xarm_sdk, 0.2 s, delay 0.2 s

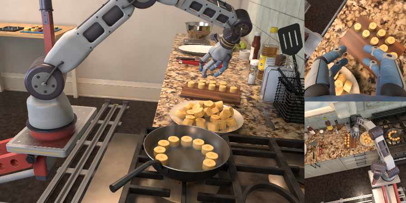R 855 307 1044, -32 39 -87, 83 56 -5, 40, tips 18 -28 147, 18 28 147, -18 28 146, -18 -28 146. Base. Camera 742 -868 1398, -10 91 -40, 99 12 3
arm.set_servo_cartesian([854.9, 307.2, 1043.6, -176.5, -29.9, 122.4])
arm.set_gripper_position(271)
arm.move_thumb(18.4, -28.1, 146.9)
arm.move_index(18.4, 28.1, 146.8)
arm.move_middle(-18.4, 27.7, 146.3)
arm.move_ring(-18.4, -27.8, 146.4)
base.move(0.0, 0.0, 0.0)

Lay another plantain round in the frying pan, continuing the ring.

arm.set_servo_cartesian([877.9, 396.1, 1013.6, -179.4, -30.2, 124.2])
arm.set_gripper_position(272)
arm.move_thumb(18.4, -27.7, 146.9)
arm.move_index(18.4, 27.8, 146.8)
arm.move_middle(-18.4, 27.5, 146.3)
arm.move_ring(-18.4, -27.9, 146.4)
